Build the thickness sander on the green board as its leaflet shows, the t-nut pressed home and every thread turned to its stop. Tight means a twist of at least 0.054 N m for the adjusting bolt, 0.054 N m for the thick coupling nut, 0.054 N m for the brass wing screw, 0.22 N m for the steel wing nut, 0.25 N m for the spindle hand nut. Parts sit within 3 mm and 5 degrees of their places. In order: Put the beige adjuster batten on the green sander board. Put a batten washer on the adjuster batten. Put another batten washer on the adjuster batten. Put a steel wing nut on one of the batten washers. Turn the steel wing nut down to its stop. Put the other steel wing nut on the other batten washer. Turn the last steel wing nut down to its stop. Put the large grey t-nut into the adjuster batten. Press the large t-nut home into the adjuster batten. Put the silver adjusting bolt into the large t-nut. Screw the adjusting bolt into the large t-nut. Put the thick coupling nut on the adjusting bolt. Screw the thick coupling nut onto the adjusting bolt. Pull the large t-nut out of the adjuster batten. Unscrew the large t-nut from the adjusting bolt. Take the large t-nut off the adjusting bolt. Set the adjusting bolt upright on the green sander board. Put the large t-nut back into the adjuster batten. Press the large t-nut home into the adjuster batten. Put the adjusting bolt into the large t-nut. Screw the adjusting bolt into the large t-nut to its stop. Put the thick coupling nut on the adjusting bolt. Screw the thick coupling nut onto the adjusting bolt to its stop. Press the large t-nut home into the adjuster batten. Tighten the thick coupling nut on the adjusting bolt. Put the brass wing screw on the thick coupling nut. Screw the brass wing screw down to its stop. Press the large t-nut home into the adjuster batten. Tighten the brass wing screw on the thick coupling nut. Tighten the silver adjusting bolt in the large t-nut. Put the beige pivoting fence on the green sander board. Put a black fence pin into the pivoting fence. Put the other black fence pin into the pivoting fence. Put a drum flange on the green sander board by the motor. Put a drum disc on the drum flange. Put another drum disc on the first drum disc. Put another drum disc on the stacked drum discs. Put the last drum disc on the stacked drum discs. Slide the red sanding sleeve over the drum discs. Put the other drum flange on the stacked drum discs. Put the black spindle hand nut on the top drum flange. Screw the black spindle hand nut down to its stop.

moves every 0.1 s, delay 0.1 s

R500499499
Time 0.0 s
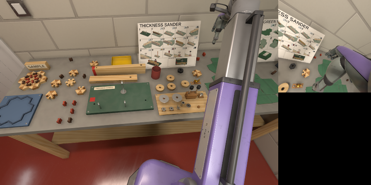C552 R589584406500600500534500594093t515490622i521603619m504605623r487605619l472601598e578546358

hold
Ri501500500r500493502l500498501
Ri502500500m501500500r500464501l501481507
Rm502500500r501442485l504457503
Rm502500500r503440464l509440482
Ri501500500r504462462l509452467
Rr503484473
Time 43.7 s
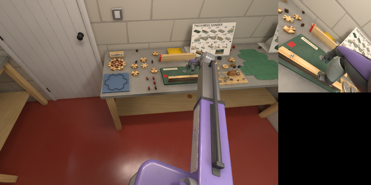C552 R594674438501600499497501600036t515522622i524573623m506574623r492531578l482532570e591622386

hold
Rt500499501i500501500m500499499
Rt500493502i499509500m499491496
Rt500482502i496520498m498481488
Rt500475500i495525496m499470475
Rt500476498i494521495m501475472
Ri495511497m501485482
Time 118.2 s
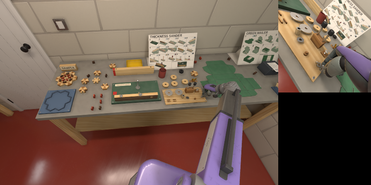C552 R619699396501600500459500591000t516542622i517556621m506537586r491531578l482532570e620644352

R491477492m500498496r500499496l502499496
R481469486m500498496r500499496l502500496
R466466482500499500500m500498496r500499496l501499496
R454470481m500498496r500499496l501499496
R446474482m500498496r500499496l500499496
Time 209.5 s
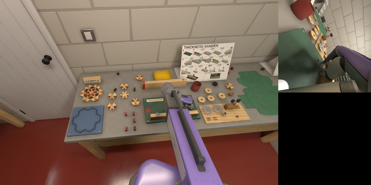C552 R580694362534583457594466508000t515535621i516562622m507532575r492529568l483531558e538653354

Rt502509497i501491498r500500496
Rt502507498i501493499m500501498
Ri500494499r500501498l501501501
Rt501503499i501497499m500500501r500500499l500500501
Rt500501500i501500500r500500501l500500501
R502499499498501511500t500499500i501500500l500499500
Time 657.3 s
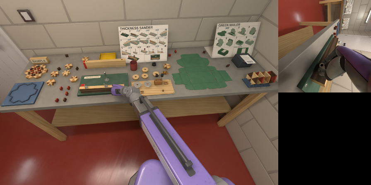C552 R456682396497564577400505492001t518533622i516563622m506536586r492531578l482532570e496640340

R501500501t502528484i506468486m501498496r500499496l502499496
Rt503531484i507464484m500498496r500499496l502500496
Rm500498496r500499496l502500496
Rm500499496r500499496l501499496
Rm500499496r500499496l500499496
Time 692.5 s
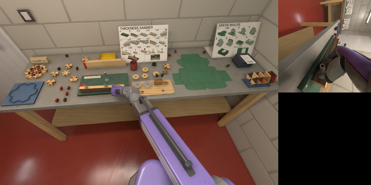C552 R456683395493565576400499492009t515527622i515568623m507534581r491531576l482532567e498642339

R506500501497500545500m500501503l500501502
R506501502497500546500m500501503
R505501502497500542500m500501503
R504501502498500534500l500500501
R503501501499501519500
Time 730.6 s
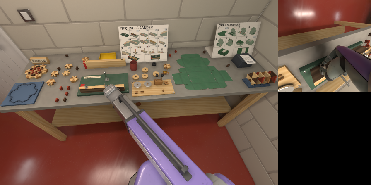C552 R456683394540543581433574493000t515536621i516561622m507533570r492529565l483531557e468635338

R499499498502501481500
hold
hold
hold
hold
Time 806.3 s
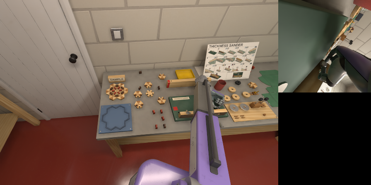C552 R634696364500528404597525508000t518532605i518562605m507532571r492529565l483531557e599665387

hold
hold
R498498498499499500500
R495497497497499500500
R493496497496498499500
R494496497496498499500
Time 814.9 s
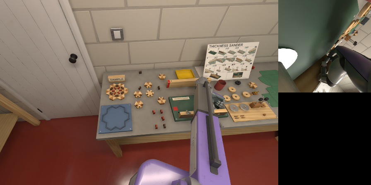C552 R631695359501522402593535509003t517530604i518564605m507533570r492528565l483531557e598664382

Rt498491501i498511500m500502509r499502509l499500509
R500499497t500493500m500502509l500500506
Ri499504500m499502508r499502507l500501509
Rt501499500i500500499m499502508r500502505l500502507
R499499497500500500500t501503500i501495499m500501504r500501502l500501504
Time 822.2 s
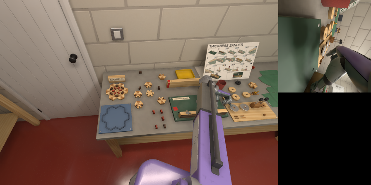C552 R645695367516553417598500519065t519489622i516603619m506537587r492531578l482532570e600658378

R501501491t487504500
hold
Rt486504500
Rt485504500
Rt485504499
Rt484504499
hold
R501501490t483504499
R501501489t482504499
R501502488
R501502487t481504499
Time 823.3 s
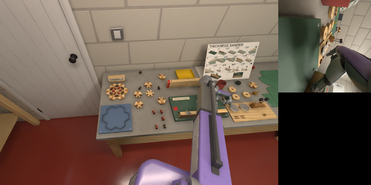C553 R644695366515554417598500518064t518490622i516603619m506537587r492531578l482532570e601658378

hold
R501502487t480504499
Rt479504498
hold
Rt478503498
hold
Rt477503498
R501502487
R501502486t477503497
R501502484
R501503484t476503497
R501503484
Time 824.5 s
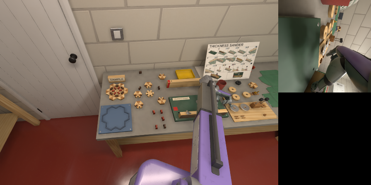C553 R644695366513554417599500516064t518491622i516603619m506537587r492531578l482532570e601658378

R501503484
Rt476503497
hold
Rt476503498
hold
Rt477503498
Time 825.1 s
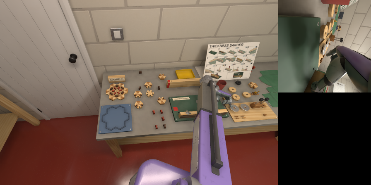C553 R644695365513554417599500515063t518491622i516603619m506537587r492531578l482532570e601657377

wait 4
R501503489
R500503493
R500502497
R500501500
R500500501
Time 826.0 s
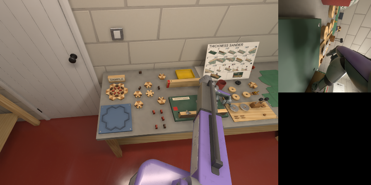C552 R644695367514554417599500516064t515491622i516603619m506537587r492531578l482532570e601658379

R500500502
R500500504t486505498
R500500506t495503499
R500500505t510498502
R500499502t516496503
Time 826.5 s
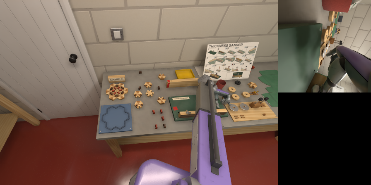C552 R644696370517553417598500520060t494494619i516603619m506537587r492531578l482532570e600659382

Rt514497502
Rt511498501
hold
R500497502t504503500i500497501
R500492508t502507500i500494502
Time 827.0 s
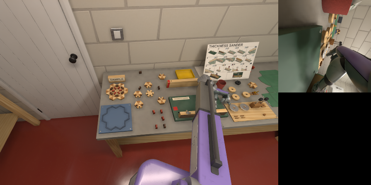C552 R644696371518553417598500521064t514490622i516603619m506537587r492531578l482532570e599659382

R497487510503501500500t501510500i500491503
R492483507509503502500t500510500i499490503
R486484498518506504500t500511500i500490502
R482486487525508506500t500511500i500490502
R480490478529509507500t500510500i500489501
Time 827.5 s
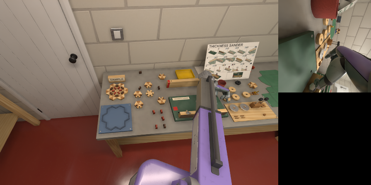C552 R641690374513563424599500517045t515503622i515591622m506537587r492531578l482532570e598650382

R480494475530509508500t500507500i500490501
R483501478525508506500t500506500i500490500
R489508483517506504500t500505500i500490500
R494510490509503503500t500505500
R498506495t500506500i500495500
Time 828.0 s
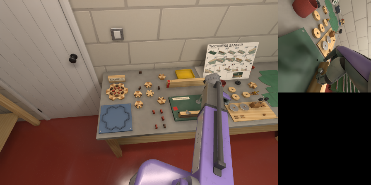C552 R631690366497590457600505505025t515516622i515575623m506537587r492531578l482532570e595638360

Rt500507500
Rt500497500i500497500
Rt500504498i500493499m500499498r500500498l501500499
R500499499t500502500i499500500m499500500r499500500l500500501
Rt500502500i500501500m499500500
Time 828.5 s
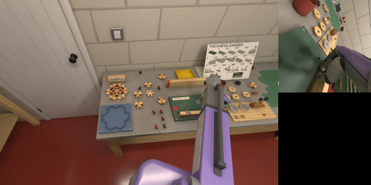C552 R631692365495592460600507504017t515520622i515568623m506536587r492531578l482532570e595639358

Rt500506499i501495499m500500499r500500499l501500500
Rt500503500i500502500m501500500r501500500l501501500
R500500499501500499500t500501500i500503500
R499501497501501497500t500501500i500503500m500500501
R498503495501501494500t500507498i500494499m500499499r500499498l500500499
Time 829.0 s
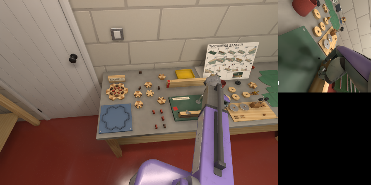C552 R631692365496592460600506504011t515526622i515568623m507536586r492531578l482532570e595639357

R499504494501500494500t500501500i500502500m499500500r499500499l500500501
R499504494501500495500t500506499i500497500m500499499r499500498l500500499
R500503494500500497500t501511497i502491498m500498496r500499496l501499496
Rt501516495i502485497l502499496
R501500497t499493502i499506501m500501502r500500501l500500502
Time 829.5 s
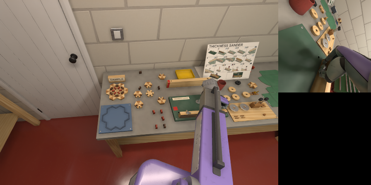C552 R630694363503592462600498503001t516533620i516563622m506535585r491531576l482532568e592642355

Rt499489502i498509501m500501503
Rt499488503i498509501m500502503l500501502
Rt500495501i499504500m500501501l500501502
R500499499t500500501i499503500
Rt500502499
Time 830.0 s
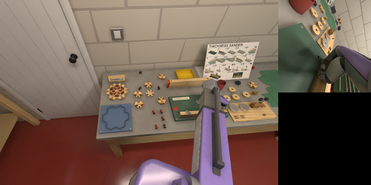C552 R631694362503592461600498503014t515524622i515569623m506536586r491531578l482532570e592642354

hold
Rt500505499i500499500
R500499499500501499500i500497500
Rt500504500
Rt500503501i500496500
Rt500503500i501495499
Rt500503500i501495499
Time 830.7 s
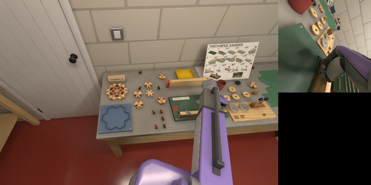C552 R630694362504592461600497503006t515530622i515567623m506536587r491531578l481532570e591642355

Rt500503499i500496500m500500499r500500499l501500500
Rt501507498i501492499m500498496r500499496l501499497
Rl502499496
R500499499500499501500t500504499i501495499m500498496r500499496
Rt500505499i500495499m500498496r500499496l502500496
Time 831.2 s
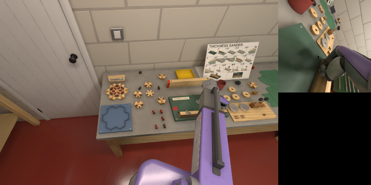C552 R630694362504592461600497503000t515534621i516562622m506535584r491531575l482531568e591642355

Rm500498496r500499496l501500497
R500500499m500499496r500499496l501500497
Rt500504499i500496499r500500496
hold
Rm500501500l500500501
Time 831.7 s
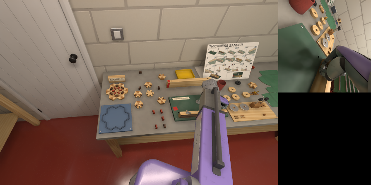C552 R630694362503592461600498503000t515534622i516562622m506533578r492529571l483531562e592642354

R500499500i501495499r500500499
hold
R500499501m500500499r500500498
Rl501500500
Rt501505498
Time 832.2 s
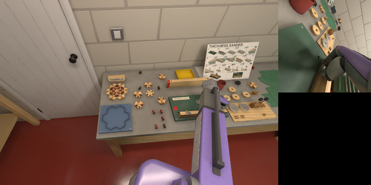C552 R630694363503592461600498503000t515534622i516562622m506534578r492530570l482531562e592642355

hold
hold
hold
hold
R500499500
R500499501
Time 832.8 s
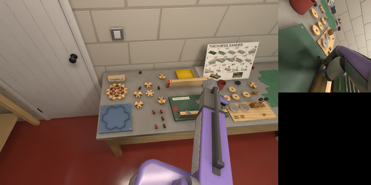C552 R630694363503592461600498503000t515534621i516562622m506534577r492530569l483531562e591642355

R500500502
hold
hold
hold
hold
hold
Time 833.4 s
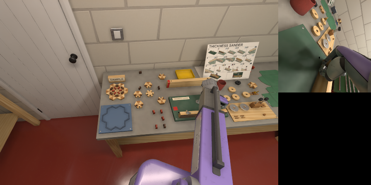C552 R630695364503592461600498503000t515534621i516562622m506534577r492530569l483531562e592642356

hold
Rt500502500i500497500r500500499
Rt499500500i500501500r500500501
Rt500499500r499500500
Rr500500499
Rt500499500i500501500r500500499
Rt500498500i500502500
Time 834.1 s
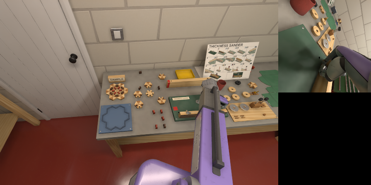C552 R630695364503592461600498503001t515533622i516564622m506534577r492530570l483531562e592642356

Rt500495500i500506500m500500501r499500500
Rt500492500i499508500m500501505r500501503l500500503
Rt500493500m500502504r500500504l500500505
Rm500502504r500500505
Ri500501500m500501503r499501503l500500504
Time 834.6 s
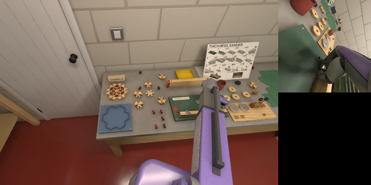C552 R630695363503592461600498503013t515525622i515572623m506535581r492530574l483531565e592642356

R500497500m500501503r499501503
R500493502l500501502
R500488504m500501502l500501502
R500485507m500500502
R500487507l500501502
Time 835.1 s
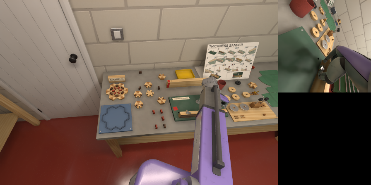C552 R630691365503592461600498503015t515524622i515572623m507536585r491531578l482531569e592640357

R500492504m500500502
hold
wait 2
Rt500499500i499501500
Rt500492502i499509500
Rt500480503i500520499
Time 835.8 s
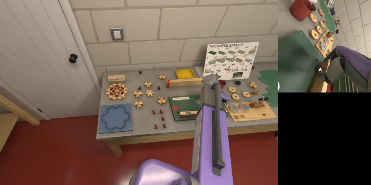C552 R630689367503592461600498503016t515523622i515573623m507536587r491531578l482532570e592638359

Rt501475501i501527496
Rt500475499i501522496
Rt500484498
hold
Rt500497499
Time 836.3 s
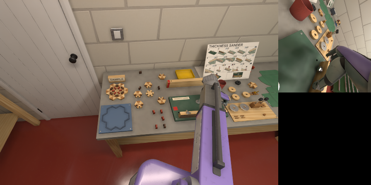C552 R630689367503592461600498503062t515492623i516603619m507536587r491531578l482532570e592638359

hold
R500500500494499502500t500503500i500497501
R501501501482496505500t500507500i500494502
R501504503470494509500t500510500i500491503
R501506504463492511500t500511499i499490502
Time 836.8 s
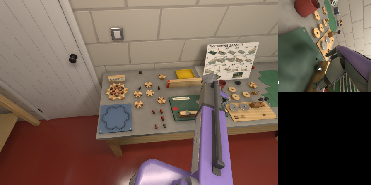C552 R630689366501585447600503507057t515495622i516599620m507536587r491531578l482532570e593639363

R501508503459491512500t500509497i499490497
R501509501458491513500t500510490i500490491
R500512498462492512500t501510486i501490486
R500514494470494509500t501510488i502490487
R500512492480496506500t501509492i502490492
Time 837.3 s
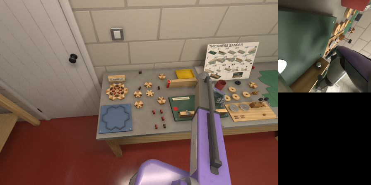C552 R630692365499534406595530510032t516512611i516582611m507536587r491531578l482532570e597655385

Rt501509495i501491497
R501501498t500505498i500498499
R500500499500500500500t500504499i500497500
Ri500497499m500500499
R500499499t500501500i500499500
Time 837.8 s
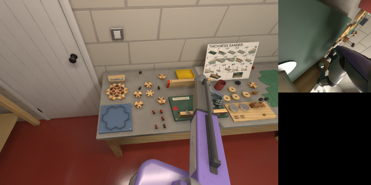C552 R631695364501521402593535508017t517522605i517573605m507536587r491531578l482532570e597663387

Ri500499500
Rt500503499i500496499m500499499r500500498l501500499
Rt500500499i500499500m500500501r500501500l500501501
R500500498t501500499i500501500
R501501495
R502502492r500499500
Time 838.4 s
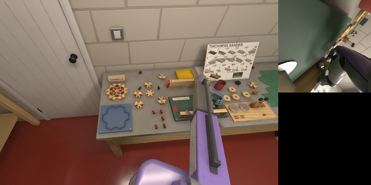C552 R631695364501521402593535508014t517524604i517571605m507536587r491532578l481532570e597664387

R502502490
R502501491
R501500492r500500499
R501499493
R500499495
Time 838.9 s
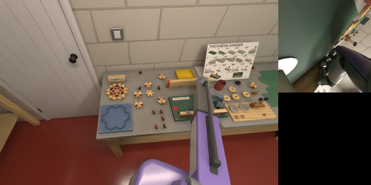C552 R631696360500521402593535508015t517524604i517571605m507536587r491531579l481533570e598664383

hold
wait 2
Rt500503500i500497500
Rt500505500i500495500
hold
Rt500503500i501495499
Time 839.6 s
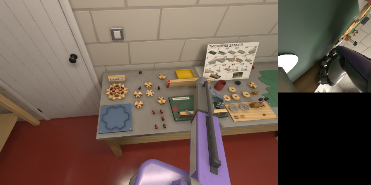C552 R631696359501521402593535508010t518527604i517568605m507536587r491531578l481533570e598664382

Rt500502500i501495499
Rt500502500i501495499
Rt500502500i500500501
Rt500500499i500499500m500500499l501500500
Rt500502499i500497498m500499496r500499496l501499497
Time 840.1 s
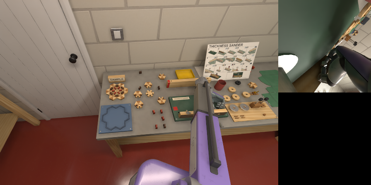C552 R631696359501521402593535508005t517530604i518564605m507536587r491531578l481533570e598664382

Rt500500499i500498498m500498496l502499496
Rt500502500i500497499m500498496r500499496
Rm500498496r500499496l501500497
Rm500499496r500499496l501500497
Ri500497499m500499496r500499496
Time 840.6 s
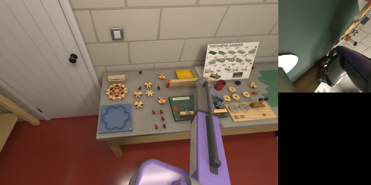C552 R631696359501521402593535508002t517531604i518563604m507534581r491530574l483531565e598664382

Rr500499496l501500498
Ri501496498m500500497
Rt501502499m500500498r500500497
Rm500500498r500500497l501500499
Rt500502499
hold
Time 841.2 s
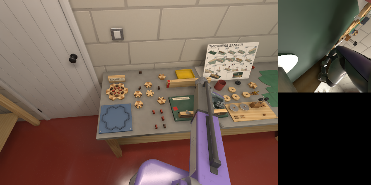C552 R631696359501521402593535508001t518531604i519563604m507533576r492529569l483531561e598664382

hold
hold
R500498498
R500497498m500500499r500500497
hold
R500498499
